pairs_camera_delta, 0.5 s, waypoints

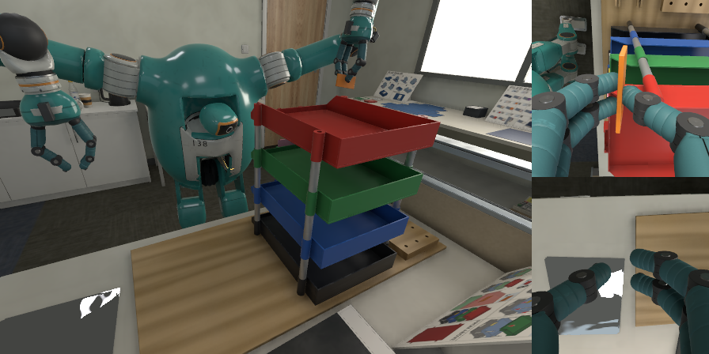R -408 -31 552, 3 87 49, 88 -26 40, 15, tips 0 -17 145, 12 16 146, -12 16 146. L 232 -289 745, -15 93 34, 46 37 -81, 0, tips 0 8 145, 12 -7 146, -12 -7 146. Base. Camera 516, 2 -89 -46

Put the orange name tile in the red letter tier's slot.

R: position x=+0 y=+0 z=+0 thumb thumb_x=+0 thumb_y=+0 thumb_z=+0 index index_x=+0 index_y=+0 index_z=+0 middle middle_x=+0 middle_y=+1 middle_z=+0 | L: position x=-150 y=+34 z=-51 rotation rx=+8.4 ry=+0.7 rz=-1.2 grip=+1 thumb thumb_x=+0 thumb_y=-24 thumb_z=-15 index index_x=+0 index_y=+19 index_z=-10 middle middle_x=+0 middle_y=+19 middle_z=-10 | base forward=+0 left=+0 turn_left=+0.0
